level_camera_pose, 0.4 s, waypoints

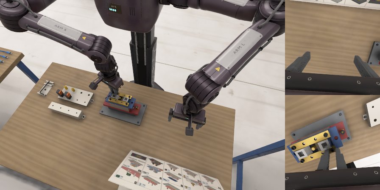R -162 707 429, -1 100 0, -82 0 58, 15. L 159 685 249, 0 100 0, -95 0 31, 110. Base. Camera 857, -2 87 49, 100 3 0
R460677357499600500418500558015 L540671312500600500405500531110 B500500500

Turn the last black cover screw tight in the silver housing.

R459677358499600500401499511015
